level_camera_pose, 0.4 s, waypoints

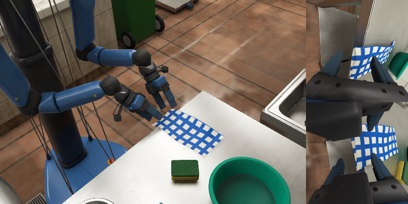R -39 919 850, 71 70 -9, 55 -63 -54, 69. L 20 914 910, 44 77 -47, 55 -64 -53, 71. Camera 936, -3 70 71, 100 5 0
R490730462571570491555437446069 L505728478544577453555436447071

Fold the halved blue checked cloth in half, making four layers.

R491730462571570491556437446069 L505729478544577453555436447071
